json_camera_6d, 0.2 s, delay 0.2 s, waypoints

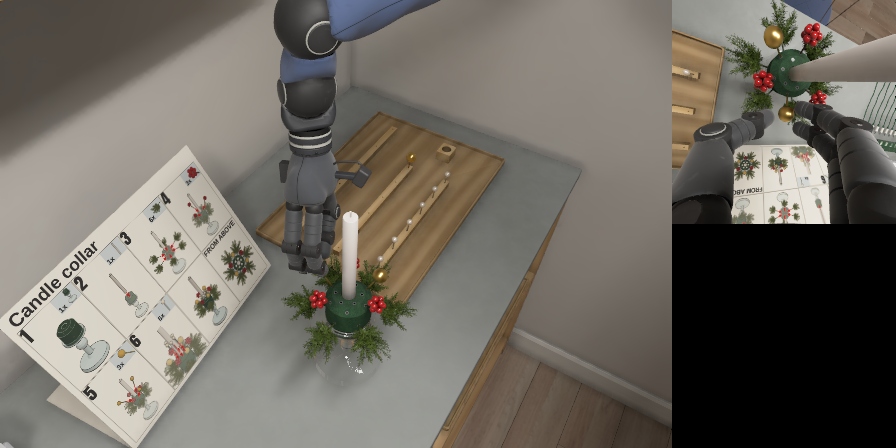R -28 49 871, 4 87 49, -34 47 -81, 25, tips 0 -24 177, 15 23 178, -15 23 178. Base. Camera 898, 0 -68 -73
{"arm": {"position": [-0.028, 0.049, 0.871], "rotation": [0.938, 0.138, -0.317, -0.344, 0.472, -0.812], "gripper": 0.025, "thumb": [0.000, -0.024, 0.177], "index": [0.015, 0.023, 0.178], "middle": [-0.015, 0.023, 0.178]}, "base": [0.000, 0.000, 0.000]}

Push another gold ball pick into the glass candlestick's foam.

{"arm": {"position": [-0.028, 0.056, 0.876], "rotation": [0.937, 0.112, -0.331, -0.343, 0.472, -0.812], "gripper": 0.025, "thumb": [0.000, -0.024, 0.177], "index": [0.015, 0.023, 0.178], "middle": [-0.015, 0.023, 0.178]}, "base": [0.000, 0.000, 0.000]}
